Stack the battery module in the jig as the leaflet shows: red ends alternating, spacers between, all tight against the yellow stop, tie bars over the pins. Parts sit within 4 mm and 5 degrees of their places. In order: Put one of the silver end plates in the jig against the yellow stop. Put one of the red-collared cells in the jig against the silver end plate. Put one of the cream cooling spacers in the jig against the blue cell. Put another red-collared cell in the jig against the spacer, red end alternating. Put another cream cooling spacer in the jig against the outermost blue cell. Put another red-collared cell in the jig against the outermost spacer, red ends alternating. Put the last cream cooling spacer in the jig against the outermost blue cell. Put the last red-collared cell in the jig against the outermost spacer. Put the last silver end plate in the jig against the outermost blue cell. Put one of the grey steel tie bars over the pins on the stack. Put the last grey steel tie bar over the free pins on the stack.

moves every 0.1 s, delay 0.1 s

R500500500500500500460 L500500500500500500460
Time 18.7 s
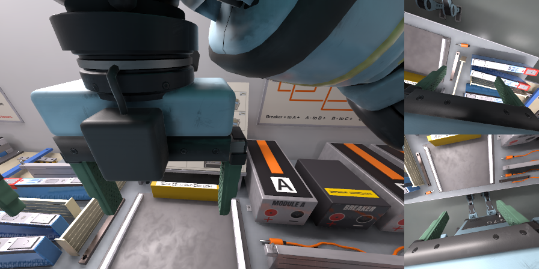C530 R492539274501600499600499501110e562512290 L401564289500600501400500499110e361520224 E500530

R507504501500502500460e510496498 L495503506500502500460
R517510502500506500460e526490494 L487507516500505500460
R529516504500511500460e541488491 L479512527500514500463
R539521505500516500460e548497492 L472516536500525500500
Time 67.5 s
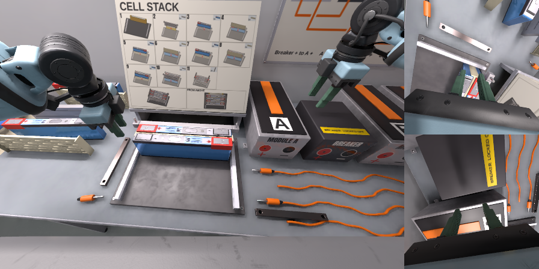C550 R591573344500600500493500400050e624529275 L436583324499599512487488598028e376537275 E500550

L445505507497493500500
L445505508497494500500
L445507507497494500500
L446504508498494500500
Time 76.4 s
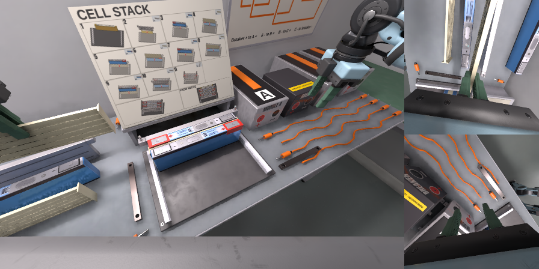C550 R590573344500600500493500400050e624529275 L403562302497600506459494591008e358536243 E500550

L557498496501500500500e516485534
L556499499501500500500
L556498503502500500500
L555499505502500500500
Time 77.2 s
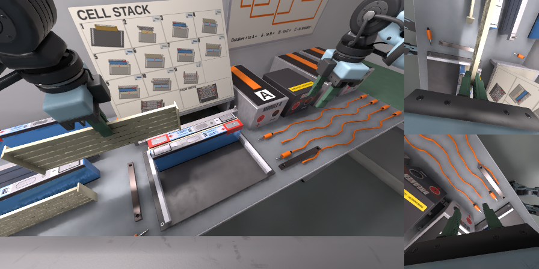C550 R590573345500600500493500400050e624529275 L451561304495599510459489591008e379524275 E500550

L554500509502500500500
L554500509502500500500
L554500509502500500500e552488523
L554500510502500500500
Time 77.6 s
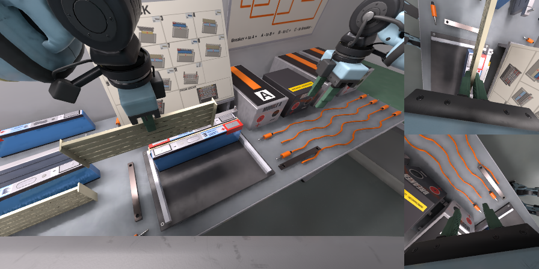C550 R590573345500600500493500400050e624529275 L474562308494599513459486590008e399520289 E500550

L554503509502500500500
L552510509502500500500
L544523508
L535535506501500500500
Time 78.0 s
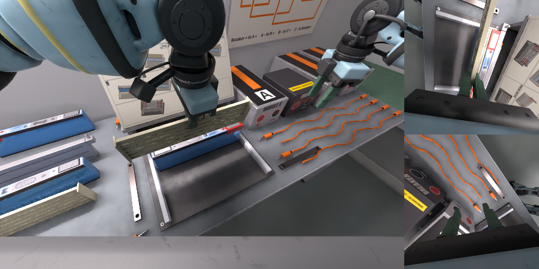C550 R590573344500600500493500400050e624529275 L497564312493599515459484590008e422517296 E500550

L520545504e520518508
L507549502
L500543500
L499531499
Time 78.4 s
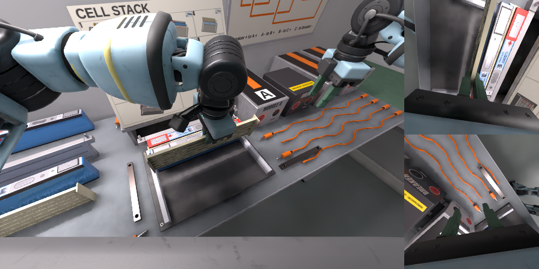C550 R590572344500600500493500400050e623529275 L505581313493599516459483589008e431525300 E500550

L500516499
L500506500
hold
hold
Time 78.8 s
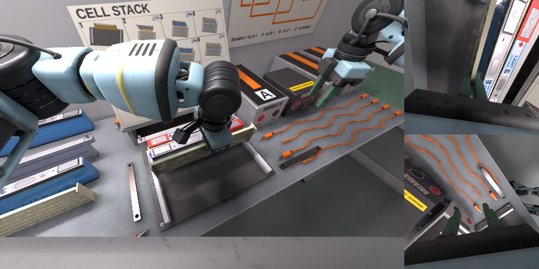C550 R590572344500600500493500400050e624529275 L505589313493599516459483589008e431530301 E500550

L499504503
L498509506501499501500
L498514505
L499516504
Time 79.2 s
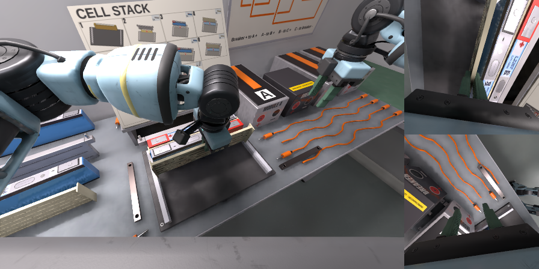C550 R590572344500600500493500400050e624529275 L504592314492598516458482589008e431531301 E500550

L499513503
L498510503
L497505505
L497502506
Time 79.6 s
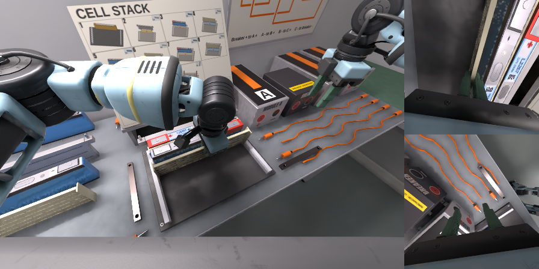C550 R590572344500600500493500400050e624529275 L504597316492598516458482589008e431534301 E500550

L497502506
L497503505
L498502503
hold
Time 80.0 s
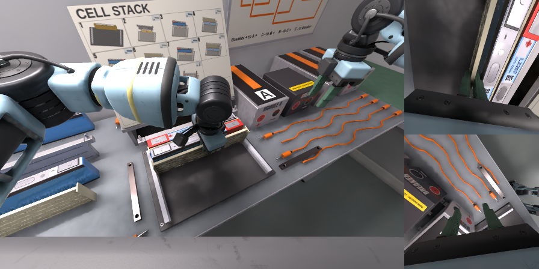C550 R590572344500600500493500400050e624529275 L503598318493598516458483589008e430535302 E500550

hold
L500501499501500501515
L501499498501500501506
L500493499e501492499
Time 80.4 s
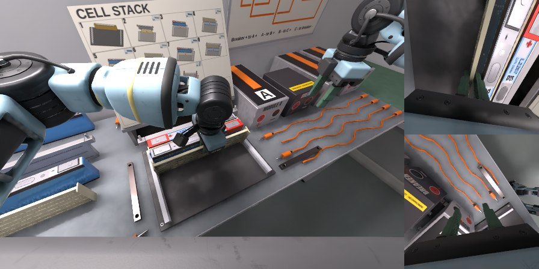C550 R590572344500600500493500400050e624529275 L503598318493598516458483589012e430535301 E500550

L499485501e498487498
L499476500500500500500
L495469500500500500539
L481468499
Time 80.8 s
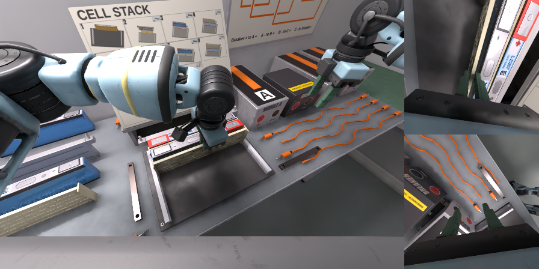C550 R590573344500600500493500400050e624529275 L502591318492598516458482589015e430532301 E500550

L465474498
L453485497499500499500
L447495497498500499500e447499485
L445500497498499500500e447499481
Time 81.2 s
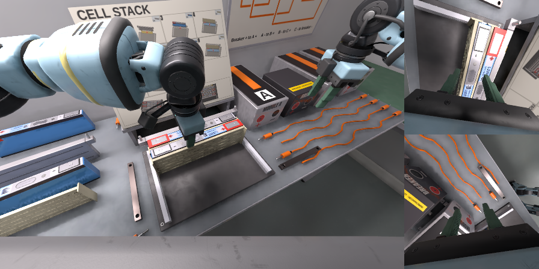C550 R590573344500600500493500400050e624529275 L486582317493599516458483589052e417527298 E500550

L446500498498499500500
L446501499498500500500
L446502500498500499500
L446502501498499499500
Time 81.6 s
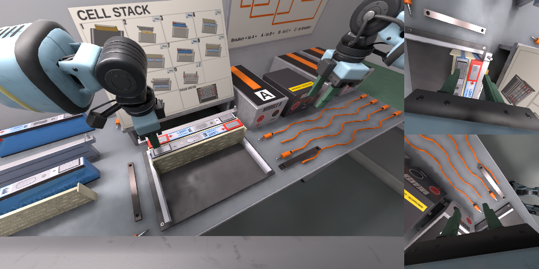C550 R590573345500600500493500400050e624529275 L466582316494599513458485589052e395528289 E500550

L446501502497499500500e460506468
L446501503497500500500e465504467
L446501505498500499500
L446501506498500499500
